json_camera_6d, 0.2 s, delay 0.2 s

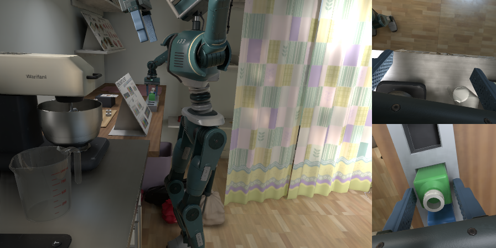R -249 -219 1966, -5 95 29, -100 -3 -7, 53. L -102 -237 732, 27 93 26, -8 29 -95, 110. Base. Camera 1321, 5 -95 -30
{"right": {"position": [-0.249, -0.219, 1.966], "rotation": [0.058, 0.296, -0.954, -0.997, -0.030, -0.070], "gripper": 0.053}, "left": {"position": [-0.102, -0.237, 0.732], "rotation": [0.959, -0.236, -0.156, -0.083, 0.291, -0.953], "gripper": 0.110}, "base": [0.000, 0.000, 0.000]}

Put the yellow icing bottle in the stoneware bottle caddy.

{"right": {"position": [-0.274, -0.262, 1.933], "rotation": [-0.082, 0.272, -0.959, -0.995, -0.072, 0.065], "gripper": 0.053}, "left": {"position": [-0.102, -0.237, 0.732], "rotation": [0.959, -0.236, -0.155, -0.083, 0.291, -0.953], "gripper": 0.110}, "base": [0.000, 0.000, 0.000]}
